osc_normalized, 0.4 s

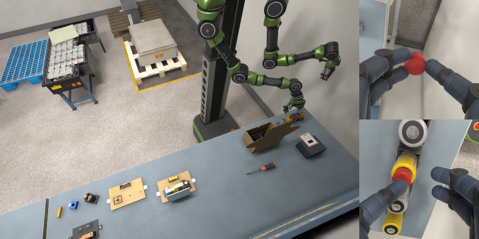R 508 237 112, 0 0 -100, -96 -29 0, 26, tips 0 -22 145, 12 21 146, -12 21 147. L 425 562 247, 26 3 -97, -12 99 0, 15, tips 0 15 146, 12 -17 147, -12 -18 147. Base. Camera 956 -722 1196, -56 17 -82, 38 92 -7

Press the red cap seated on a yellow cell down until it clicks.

[0.000, 0.003, -0.068, 0.000, 0.000, 0.000, 0.59, 0.000, 0.000, 0.000, 0.000, 0.000, 0.000, 0.000, 0.000, 0.000, 0.000, 0.000, 0.000, 0.000, 0.000, 0.000, 1.00, 0.000, 0.000, 0.000, 0.000, 0.000, 0.000, 0.000, 0.000, 0.000, 0.000, 0.000, 0.000]
